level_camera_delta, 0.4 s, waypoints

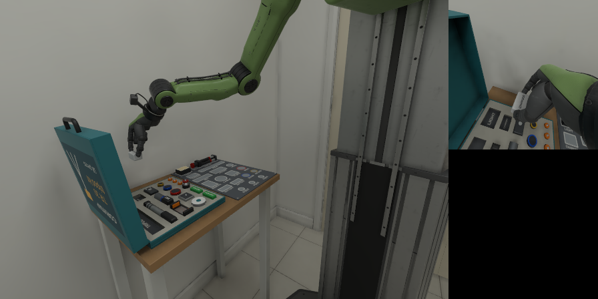R -310 173 652, -23 96 -19, -71 -3 71, 26, tips 15 19 124, 15 74 125, 6 45 63, -10 43 56. Base. Camera 1159, -2 27 96, 100 6 0

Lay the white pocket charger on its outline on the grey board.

R551537567494555493485t501517497i502483497m500500500r500500500 B500500500
